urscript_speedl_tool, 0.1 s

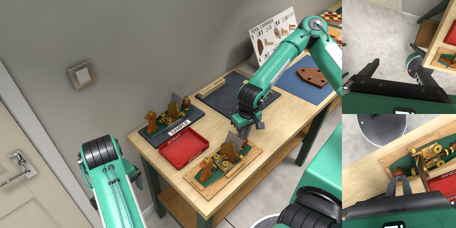R 232 796 690, 0 100 0, -91 0 -42, 18. L -189 634 337, 0 100 0, 72 0 70, 110. Base. Camera 894, -6 69 73, 100 9 0

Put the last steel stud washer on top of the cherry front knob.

speedl(in_tool([-0.002, 0.001, 0.032, 0.00, 0.00, 0.00]), a=5) # right
rq_move(255) # right
speedl(in_tool([0.000, 0.000, 0.000, 0.00, 0.00, 0.00]), a=5) # left
rq_move(0) # left
set_base([0.000, 0.000, 0.00])
